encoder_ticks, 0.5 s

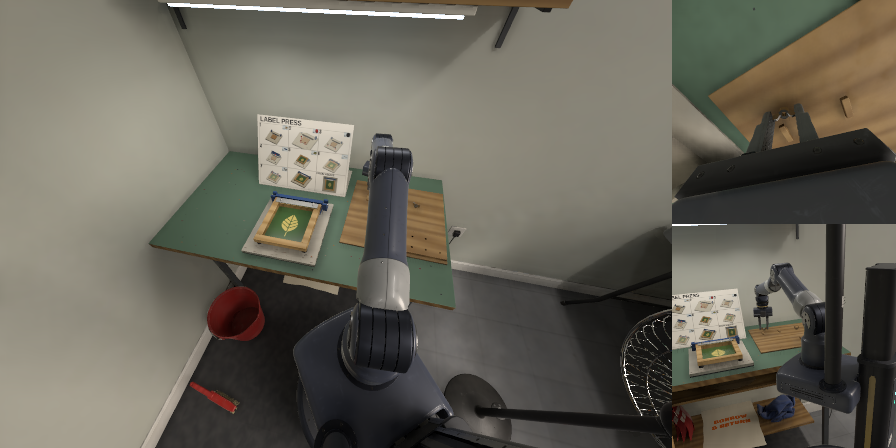R joints 33 75 32 0 73 18, 610 -361 35, 0 1 -100, -78 -62 -1, 31. Torso joints 510. Base. Camera 10 119 729, 56 -27 -79, -44 -90 0
2429,2903,2411,2052,2877,2253,31,510,0,0,2048

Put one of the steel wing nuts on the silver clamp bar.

2421,2788,2485,2052,2919,2170,0,510,0,0,2048
